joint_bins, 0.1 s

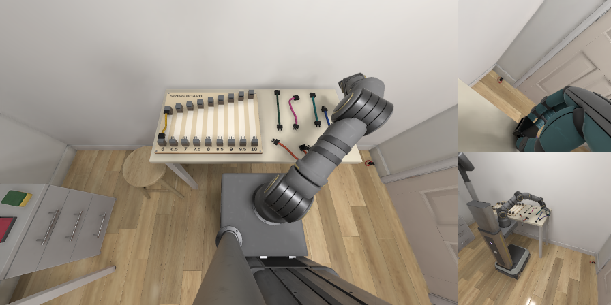R joints 42 50 8 71 -51 52 92, 459 -411 812, 0 0 -100, -16 -99 0, 21, tips 13 23 104, 18 56 105, 3 57 105. Torso joints 466. Base. Head 0 66. Camera -1 158 1415, 41 0 -91, 0 -100 0

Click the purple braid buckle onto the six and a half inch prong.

129 124 129 129 129 130 125 18 128 128 128 128 128 128 128 128 128 128 128 128 128 128 128
